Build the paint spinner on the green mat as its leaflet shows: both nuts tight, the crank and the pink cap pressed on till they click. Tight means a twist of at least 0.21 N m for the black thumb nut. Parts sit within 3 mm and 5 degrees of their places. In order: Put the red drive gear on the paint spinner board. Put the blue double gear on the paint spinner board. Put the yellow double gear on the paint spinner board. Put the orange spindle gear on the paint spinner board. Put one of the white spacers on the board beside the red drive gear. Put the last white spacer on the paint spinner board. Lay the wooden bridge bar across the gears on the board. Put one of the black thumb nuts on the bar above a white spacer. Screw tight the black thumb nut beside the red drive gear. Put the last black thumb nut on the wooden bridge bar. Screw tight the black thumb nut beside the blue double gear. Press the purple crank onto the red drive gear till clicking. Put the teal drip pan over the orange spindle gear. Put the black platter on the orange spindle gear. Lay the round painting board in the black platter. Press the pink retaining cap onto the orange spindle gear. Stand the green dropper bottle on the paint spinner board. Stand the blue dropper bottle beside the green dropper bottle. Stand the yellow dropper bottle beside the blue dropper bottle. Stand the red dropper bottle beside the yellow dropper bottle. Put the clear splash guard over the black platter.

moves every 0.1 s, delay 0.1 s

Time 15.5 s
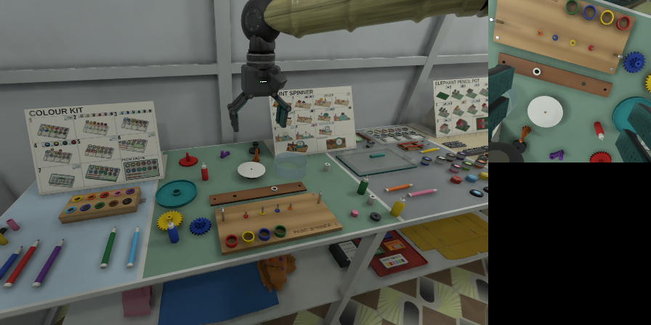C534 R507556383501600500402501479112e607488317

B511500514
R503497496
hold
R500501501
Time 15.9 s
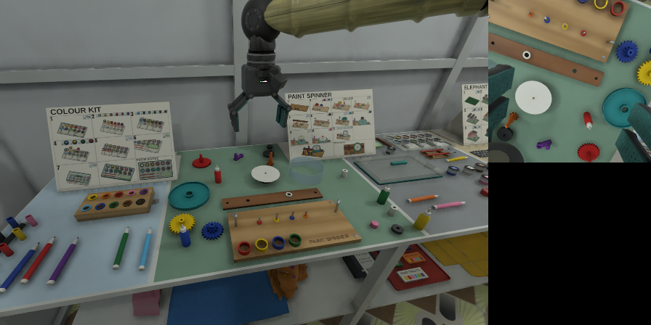C533 R508556383501600501402501479112e608488318

hold
hold
hold
hold
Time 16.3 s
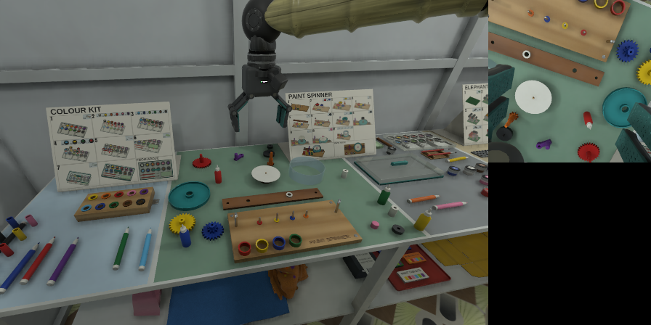C533 R508556383501600501402501479112e608488318

R492507509500500500460
R483514519500500500460
R474522529500501500460e471504525
R470526534500501500460e466508530
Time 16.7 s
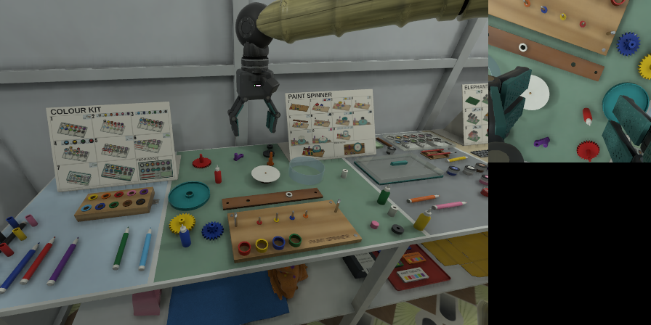C534 R503560389501600500402501479075e604488321

R469527536500500500468e464510532
R468527536e463512531
R468528536501501501500e463514530
R468528537e463516528
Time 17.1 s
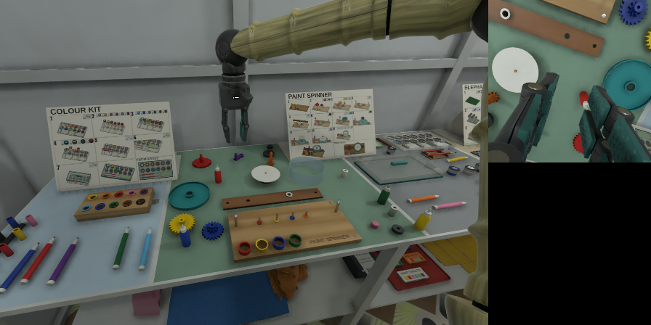C534 R488573406501600499402501480036e584494338

R469527537e462518528
R468528537e461520527
R468528537501501500500e461522526
R469528537e460525525
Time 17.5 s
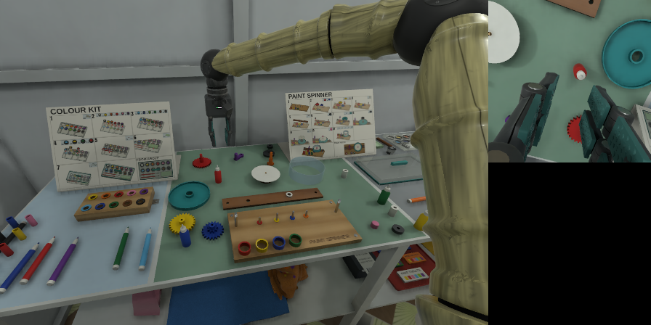C534 R476584420501600499402501480036e571500347

R469528537e460527523
R468528536501501501500e459529522
R468527536e459531520
R470527536e459533518
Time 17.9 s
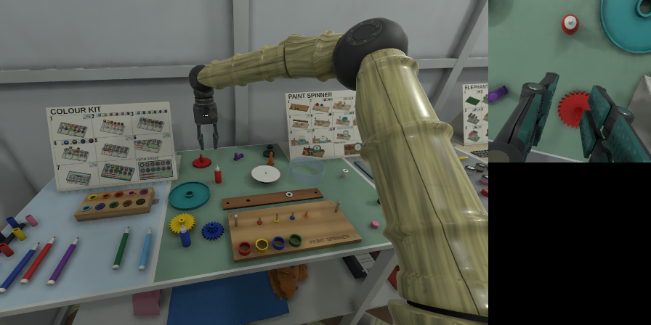C534 R460597438500600499402500482036e548516360

R475523530e464530514
R481517523e473524509
R490508512
R497502504
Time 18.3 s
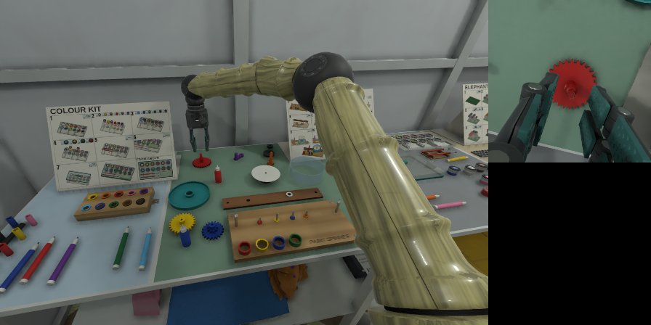C534 R452604448500600499402500482036e537525364

hold
hold
R500508500
R500516499
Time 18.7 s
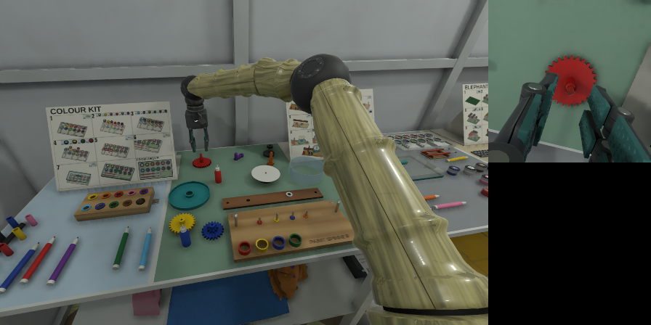C533 R452605448500600500402500482036e536526365

R500522499
R500523499
R500522499
R500518500
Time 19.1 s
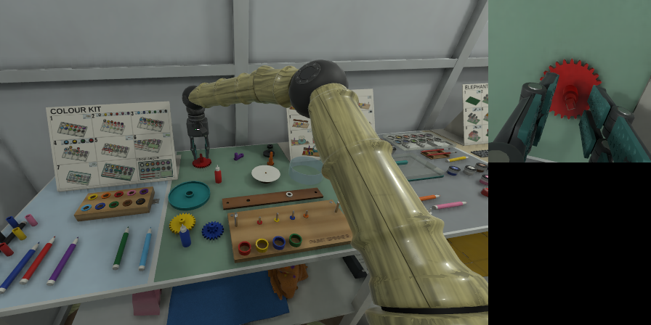C534 R452614448500600500402500482036e536529366

R500511500e502507503
R500506500
hold
hold
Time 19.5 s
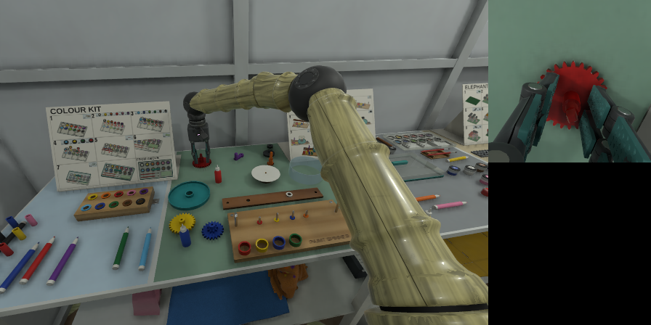C534 R452619448500600500402500482036e536532367

R499500499500501500464
hold
R500500500500500500500
hold
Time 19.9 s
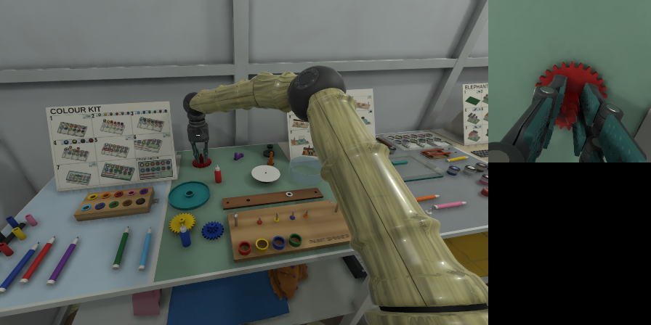C534 R452619448500600500402500482014e536532367

hold
hold
R501483498
R503466495500501500500
R507454488500502500500e513473489
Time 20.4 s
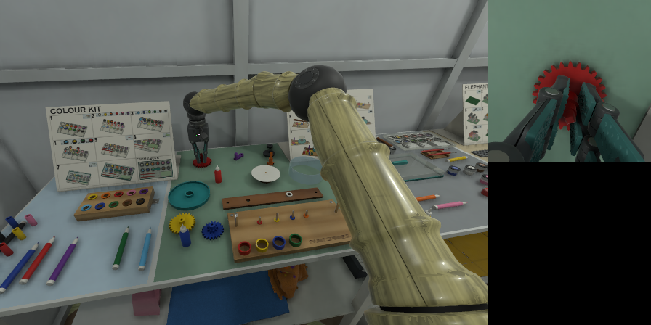C534 R452617448500600500402500482013e536530366

R512453481500504500500e521469487
R519459473500506500500e529464483
R524468464499507500500e535463480
R528478458499508500500e538464478
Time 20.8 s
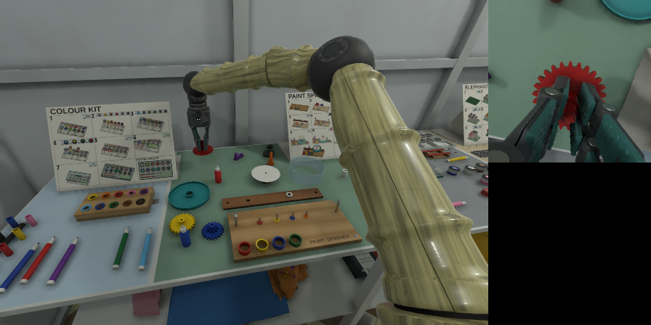C534 R459596438500600501401500490013e549512358

R529487456499509499500e539468477
R530494454499510499500e538473477
R531499454499510500500e537476477
R531504453498509500500e536479477
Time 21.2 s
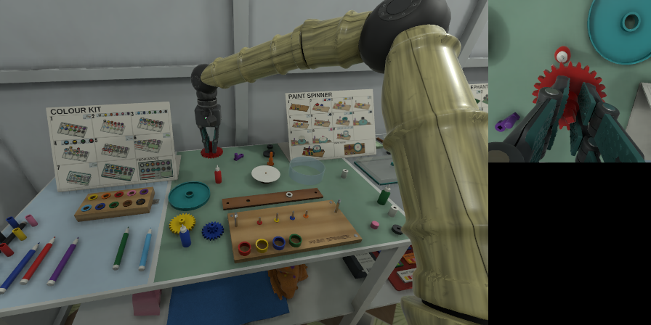C534 R470592421500600501400500502013e562502350

R531506454498509500500e533481477
R530509454499510499500e531483476
R530509454499510499500e530484476
R530509454499509500500e529485476
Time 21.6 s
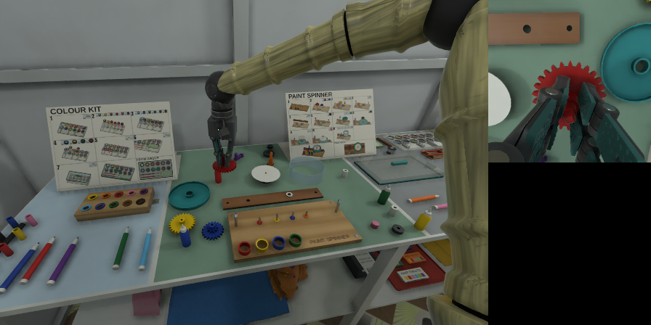C534 R483594401500600501401500516013e577493340

R531510454499509500500e528486474
R530510455499509499500e526487474
R530510455499510499500e525488474
R530511455499510499500e524489473
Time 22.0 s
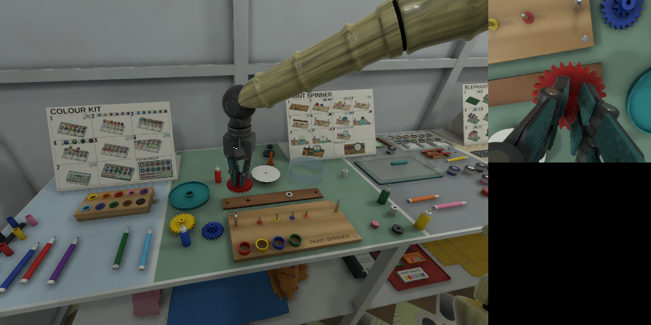C534 R496599381500600501404499529013e589487328

R529512457499509500500e523491474
R522513466499507500500e516494482
R514514477499505499500e508497491
R507510489e502499497
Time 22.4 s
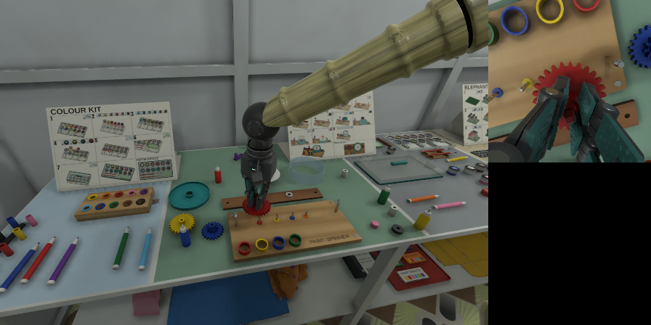C533 R509605363499600500410499543013e599483317

hold
R500499499500500500500
hold
hold
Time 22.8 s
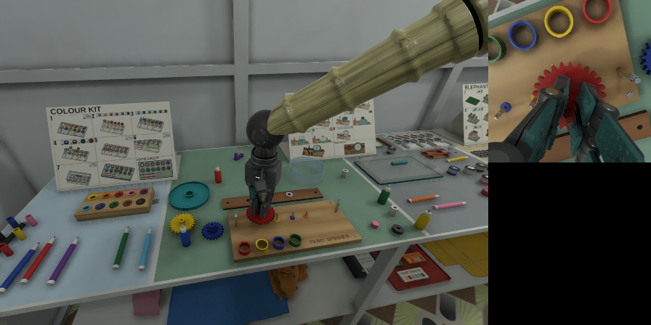C534 R510606361500600500410500544013e599482316

R499502500
R499505499
R499506499
R499505500
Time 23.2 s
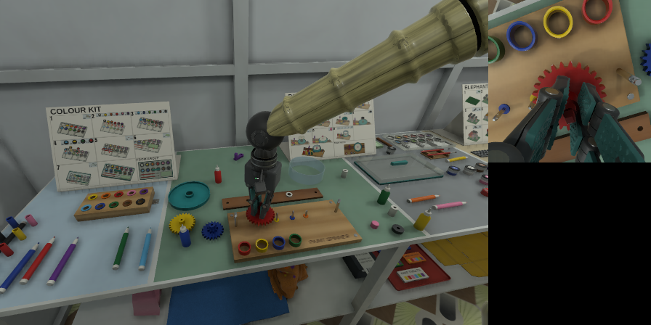C534 R510608360500600500410500544013e598482317

R500505500
R500506500
hold
hold
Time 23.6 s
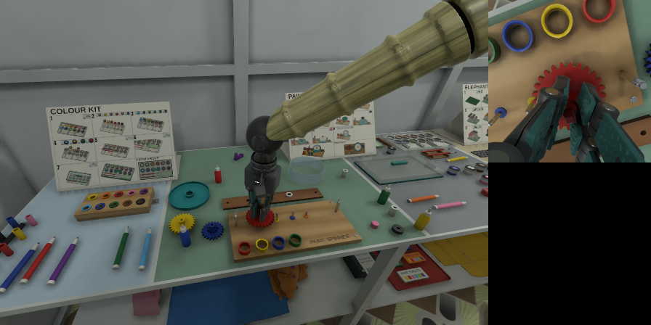C534 R510610361500600500410500544013e597483318

hold
R500504499
R500508499
R500509499
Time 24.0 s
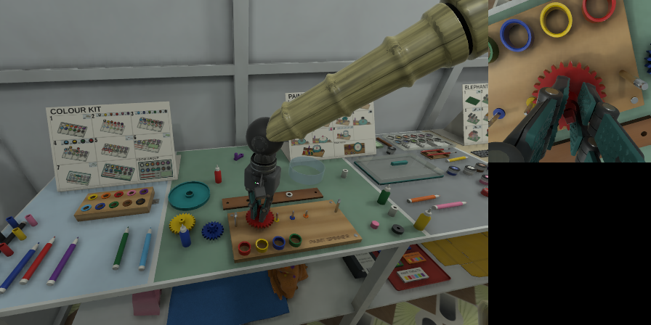C534 R510611361500600500410500544013e596483319

R500508499
R500505499e498502504
R500503499500501500523e500502503
Re500501501
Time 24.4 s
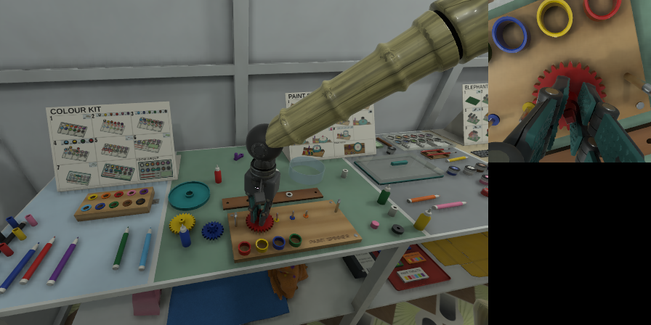C534 R510614361500600500410500544014e596483321

hold
hold
hold
hold
R500488500
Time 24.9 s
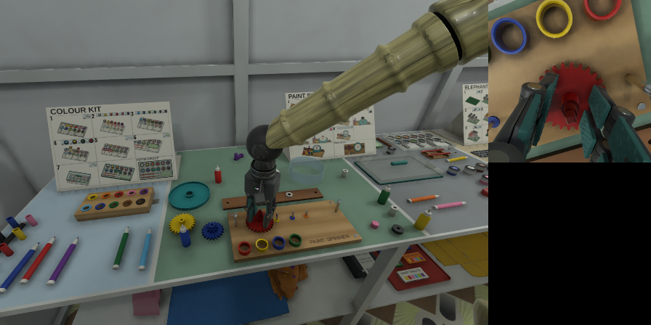C534 R510615360500600500410500544037e595483321

R498475500500499500500e509496488
R491465499500495500500e509495488
R483464498500491500500e503496492
R474473497500487499500e493498502
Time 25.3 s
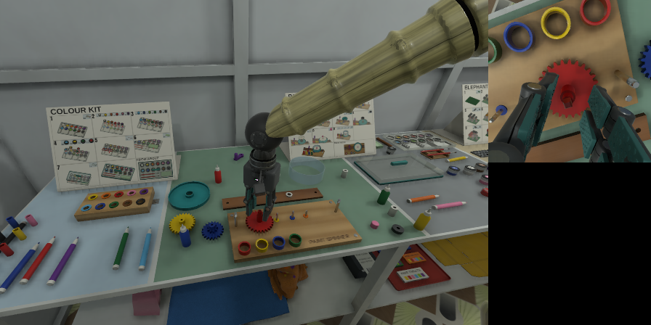C533 R508606360500600500409500541037e598482317

R468485495500483499500
R466495496500482500500
R466501496500482501500
R466504495500482501500e478506521
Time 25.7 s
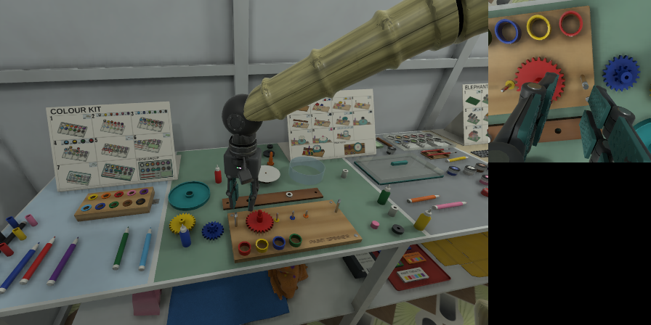C534 R496598359501600500402501520037e592481319

R466508495500483500500e477509523
R467517496500483500500e473510523
R470524496500484501500e471511523
R479527497500489501500e477510520
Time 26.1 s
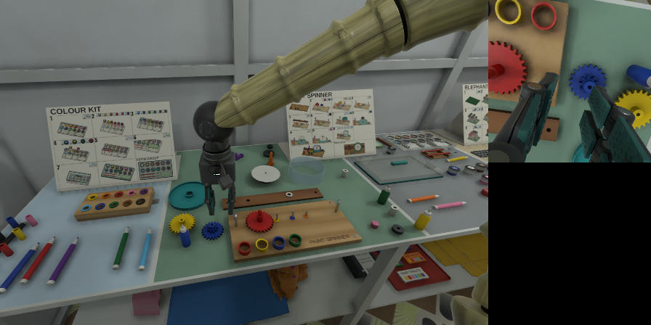C534 R481602357501600501400501493037e581484329

R490526498500495501500e484509515
R497516499500498501500
R500505500
hold
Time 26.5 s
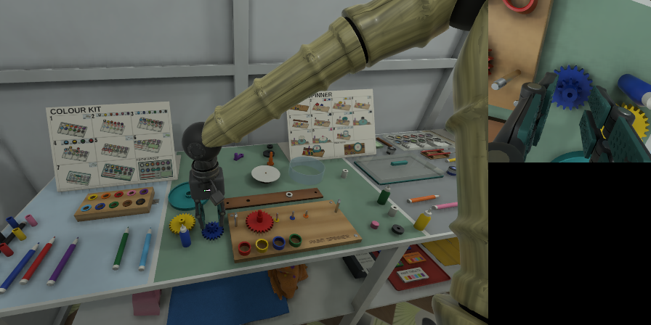C534 R475612356500600500402500482037e573488335

hold
R500505499
R500509499
R500511500
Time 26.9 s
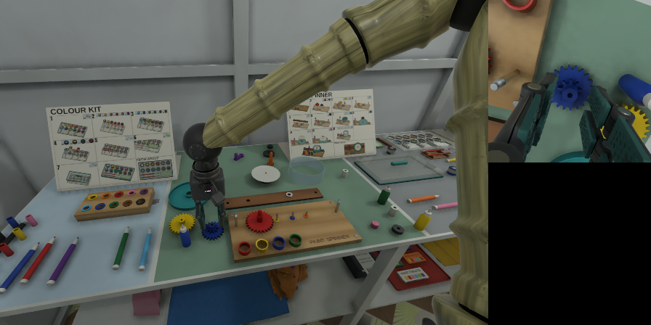C533 R475613356500600500402500482037e572488336

R500511500
R500509500
R500505500
R500502500
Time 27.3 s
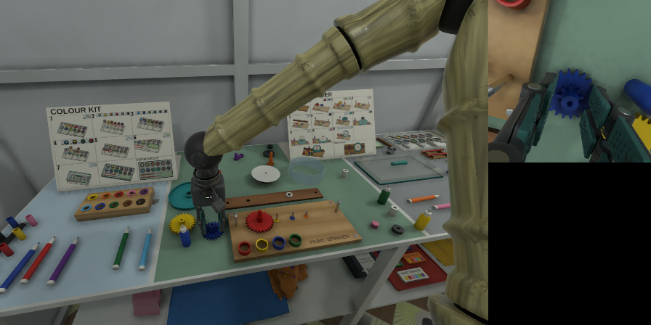C534 R476617356500600500402500482037e571489337

hold
R500500499500500500464
hold
hold
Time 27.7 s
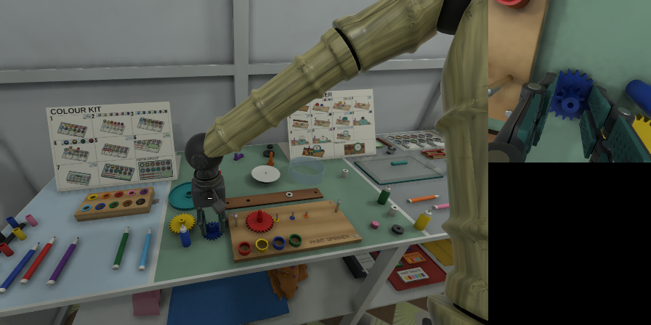C534 R476618356500600500402500482036e571489337

hold
hold
hold
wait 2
R500487500e507499497
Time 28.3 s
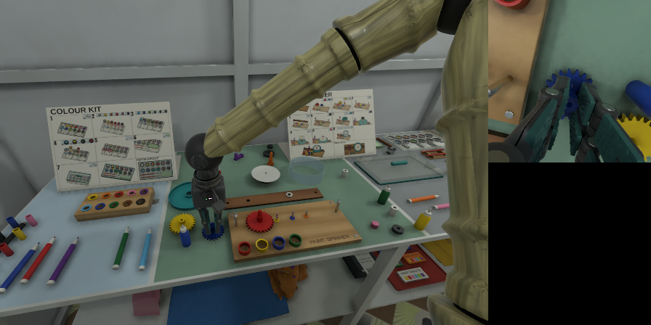C534 R476618356500600500402500482013e571489337

R501473500e514495491
R505459501e521491485
R511453502e528491481
R523457504e537494479
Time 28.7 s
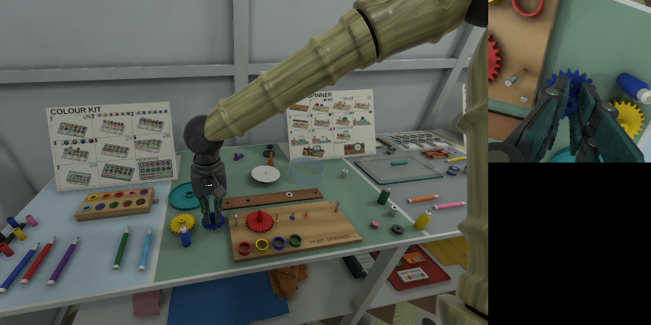C534 R478602356500600501402500482013e580486331

R536467505e544500480
R545480507e548506482
R551492508e549510483
R553502509e547514485
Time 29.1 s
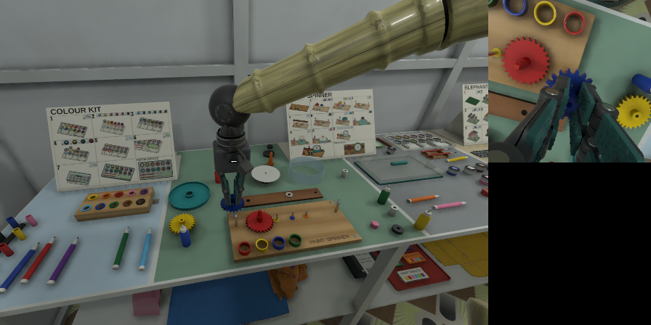C534 R496592359499600500402499482013e601488322

R553508508500501499500e546517486
R552511508e544519486
R552512508e542521485
R551514508e541523485
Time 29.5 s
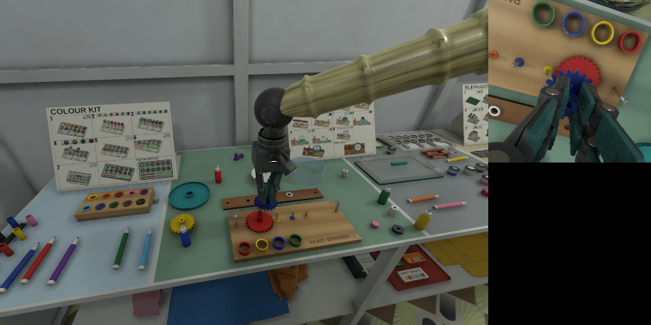C534 R519596363499600500401499483013e621496316

R548517507e537524486
R535520505e526520493
R520520503e513513499
R509513501500500498500e504506502
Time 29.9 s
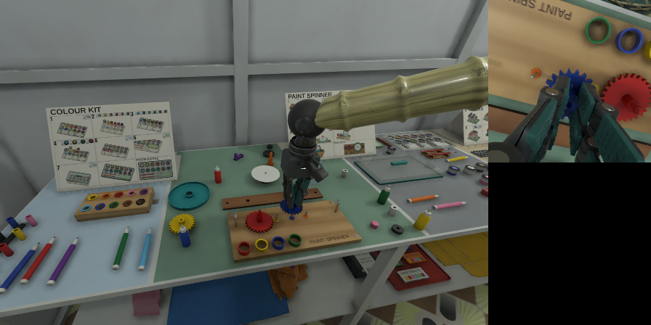C534 R533603365499600500401499483013e633504312

Re500502501
R500500499
hold
hold
R499502500
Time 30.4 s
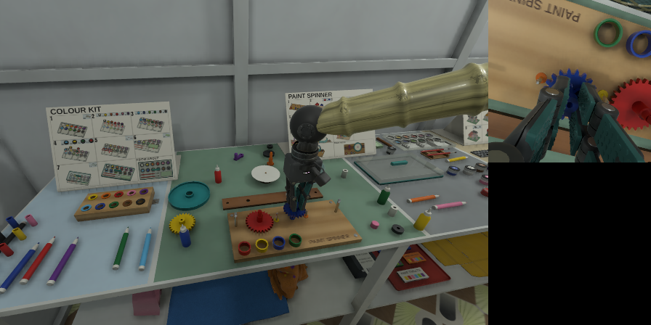C534 R535605365501600500401501483013e634505312

R499505500
R499506500
R499505499
R500506499
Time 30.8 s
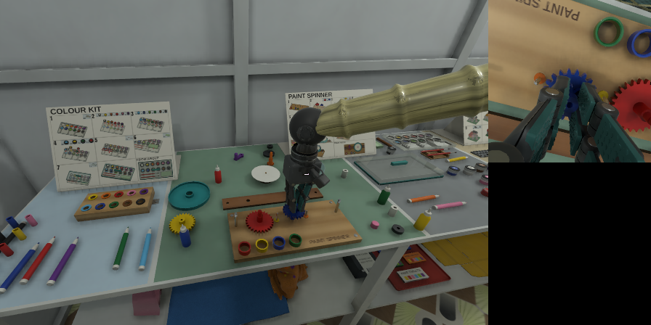C534 R534607365500600500401500483013e633506313

R500506500
hold
hold
hold
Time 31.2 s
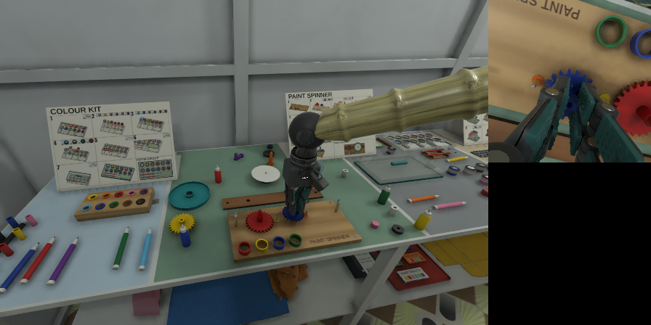C534 R534609365500600500401500483013e633506314

R500503499
R500507499
R500510500
R500509500
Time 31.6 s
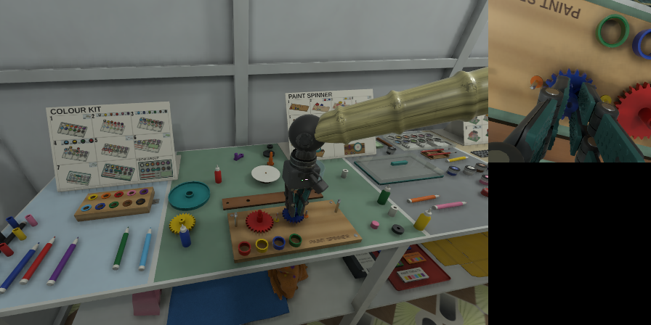C534 R534611365500600500401500483013e633506314

R500506500
R500503500500500500523
hold
hold
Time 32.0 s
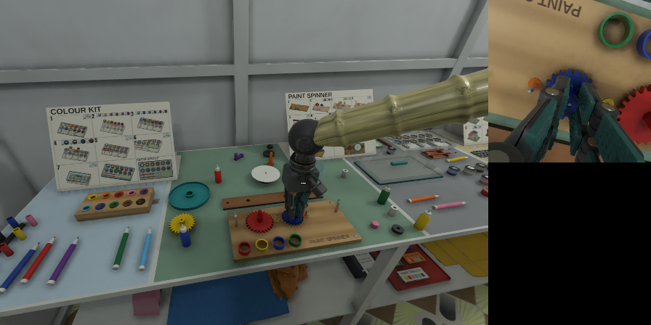C533 R534613365500600500401500483013e632506316

hold
hold
hold
R500499499
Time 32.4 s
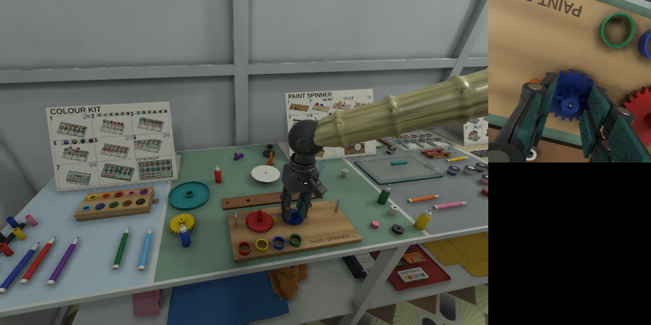C534 R534613365500600500401500483036e632506316

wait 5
R499499500
hold
hold
hold
R495487500e500498498
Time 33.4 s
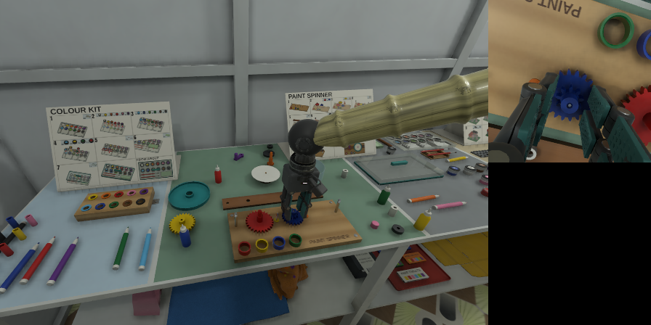C534 R534613365500600500401500483036e632506316

R488475500e495492497
R474472498e481483502
R460476497e468477510
R451484498e458477517
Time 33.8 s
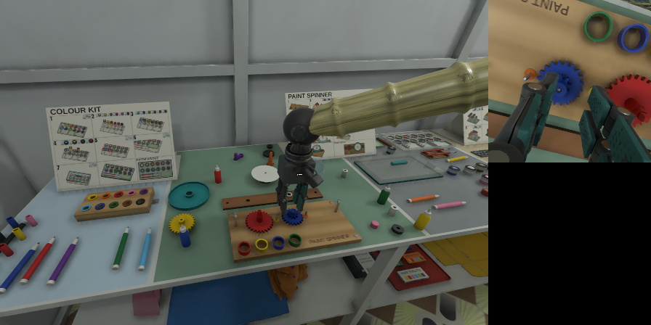C533 R526604365500600500401500483036e624500317

R447491497e453479520
R446496497e451483521
R446498497e451485520
R446499496e451488519
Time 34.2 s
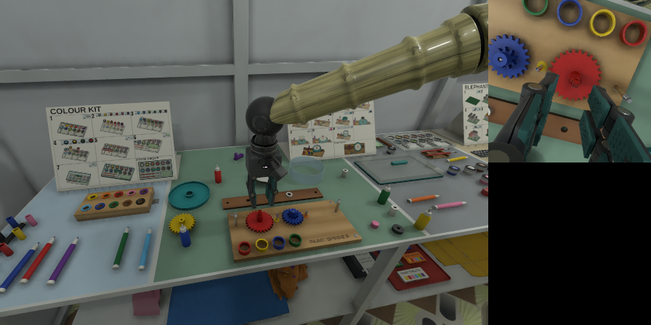C534 R504600363501600500401501483036e602491326

R446499497e451491518
R446499497e451493516
R446500497e451495515
R446501497e451497513
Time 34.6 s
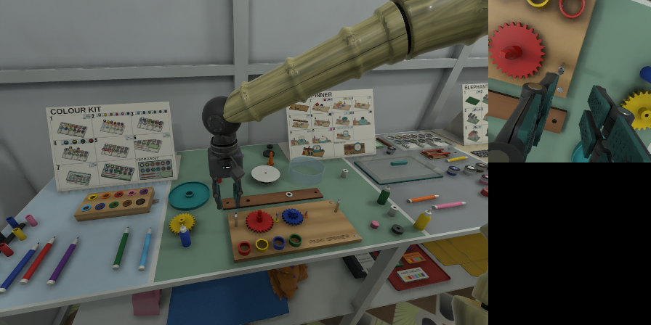C534 R484599362501600500401501483036e586488331

R446504497e450499513
R449512497500499501500e451503514
R455520497e454507514
R469526498e465509512
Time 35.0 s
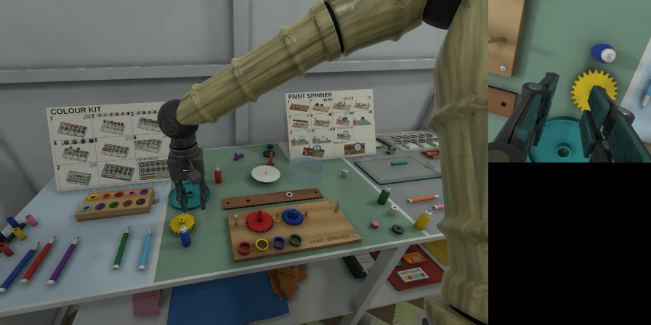C533 R461602361501600500402501482036e563488337

R484526500e478509510
R495517500e491506506
hold
hold
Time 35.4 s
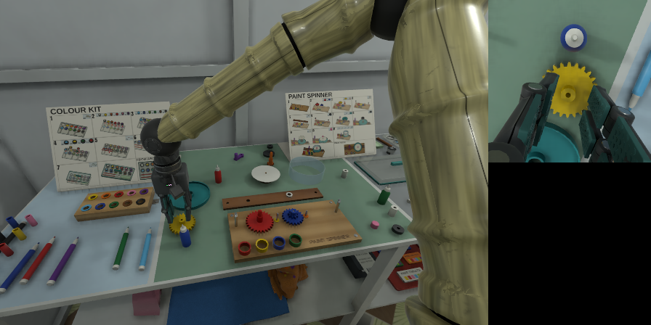C534 R452611360501600500402501482036e552491341

hold
hold
hold
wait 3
R501505501
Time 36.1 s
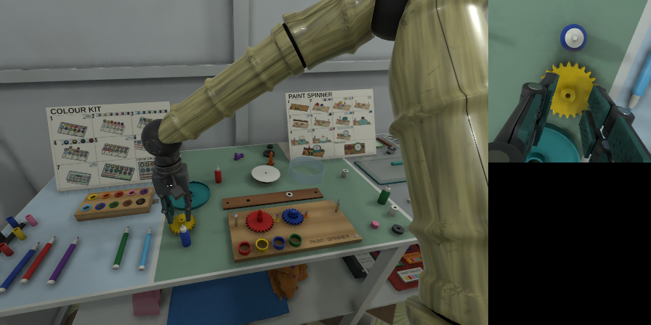C534 R452611361500600500402500482036e552491341

R502510501
R501513501
R500512500
R500509500
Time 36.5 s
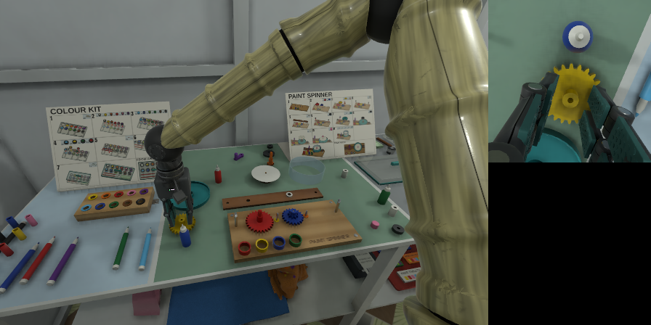C534 R453616361500600500402500482036e551492343

R500506500
hold
hold
R500499500500500500464
